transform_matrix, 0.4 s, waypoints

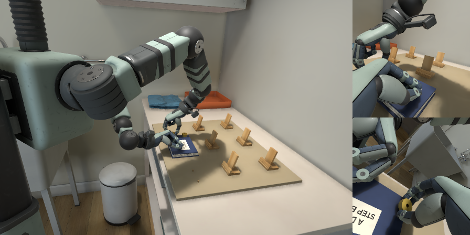R 476 -153 54, 0 0 -100, -45 90 0, 18, tips 12 24 104, 20 54 105, 5 54 105, -9 36 47. L 398 -243 57, 34 -82 -46, -94 -25 -23, 0, tips 11 -33 104, 18 -40 105, 3 -41 105, -10 -41 101. Base. Camera -233 -599 472, 79 48 -38, 53 -85 4
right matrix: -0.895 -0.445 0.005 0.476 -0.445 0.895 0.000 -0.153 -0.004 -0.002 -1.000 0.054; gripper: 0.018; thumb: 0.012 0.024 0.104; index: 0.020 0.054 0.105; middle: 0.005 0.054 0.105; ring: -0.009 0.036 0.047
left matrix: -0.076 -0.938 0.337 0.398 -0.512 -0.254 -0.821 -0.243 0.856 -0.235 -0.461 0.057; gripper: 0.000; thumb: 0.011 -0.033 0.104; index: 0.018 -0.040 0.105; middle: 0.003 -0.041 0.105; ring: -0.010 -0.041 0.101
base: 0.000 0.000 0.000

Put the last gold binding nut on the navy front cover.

right matrix: -0.896 -0.445 0.005 0.477 -0.445 0.896 0.000 -0.154 -0.004 -0.002 -1.000 0.048; gripper: 0.003; thumb: 0.013 0.035 0.101; index: 0.019 0.048 0.103; middle: 0.005 0.048 0.103
left matrix: -0.075 -0.940 0.332 0.397 -0.517 -0.248 -0.819 -0.243 0.853 -0.233 -0.467 0.050; thumb: 0.012 -0.037 0.103; index: 0.018 -0.041 0.104; middle: 0.004 -0.040 0.105; ring: -0.010 -0.043 0.102
